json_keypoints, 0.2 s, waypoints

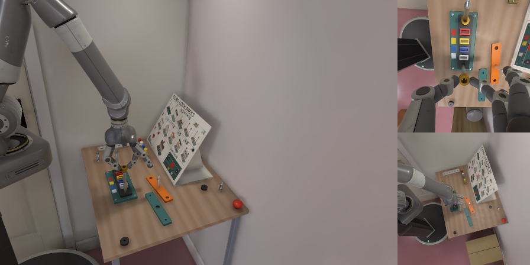R 343 -223 940, 2 -2 -100, 86 -51 3, 21, tips 0 -22 175, 30 95 177, 0 22 177, -30 97 176. Base. Camera -228 -884 1543, 77 45 -46, 54 -84 9
{"arm": {"points": [341.4, -220.2, 1059.5, 326.0, -212.9, 939.0, 360.9, -233.5, 940.2], "thumb": [0.0, -21.9, 175.0], "index": [30.3, 95.0, 176.6], "middle": [0.0, 21.9, 177.4], "ring": [-30.3, 97.3, 175.7]}, "base": [0.0, 0.0, 0.000]}

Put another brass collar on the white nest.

{"arm": {"points": [341.3, -220.4, 1054.5, 332.5, -216.8, 934.2, 354.6, -229.8, 934.9], "thumb": [0.0, -8.3, 170.2], "index": [30.3, 95.3, 176.0], "middle": [0.0, 1.7, 169.3], "ring": [-30.3, 97.0, 175.8]}}
